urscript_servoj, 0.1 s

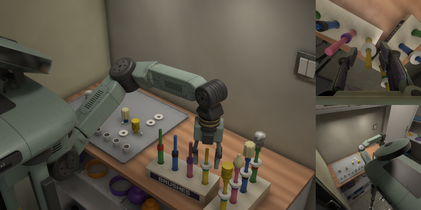R joints -6 115 76 97 63 100 -131, 538 -355 145, 0 0 -100, 56 -83 0, 51. Torso joints 591. Base. Camera -240 -874 993, 60 56 -57, 67 -74 -2
servoj([-0.0963, 2.0156, 1.3193, 1.6889, 1.0914, 1.7474, -2.2834])
rq_move(146)
set_torso([0.591])
set_base([0.000, 0.000, 0.0000])

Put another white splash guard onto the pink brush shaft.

servoj([-0.0843, 2.0574, 1.2897, 1.6259, 1.0555, 1.7951, -2.2614])
set_base([0.000, 0.000, -0.0001])
